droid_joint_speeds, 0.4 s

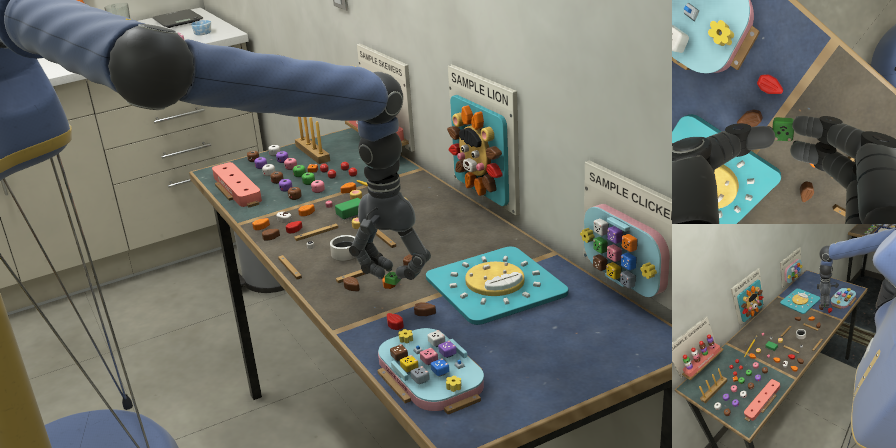R joints 93 100 -116 96 -68 -3 -16, 405 -851 882, 0 1 -100, -21 98 1, 17, tips 0 -21 159, 15 18 160, -15 18 160. Torso joints 822. Base. Camera -620 -1880 1735, 59 67 -45, 71 -70 -11

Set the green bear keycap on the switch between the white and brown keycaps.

[0.12, 0.20, -0.04, -0.38, -0.02, 0.09, 0.29, 0.98, 0.000, 0.000, 0.000, 0.000, 0.000, 0.000, 0.000, 0.000, 0.000, 0.002, 0.000, 0.000, 0.000]
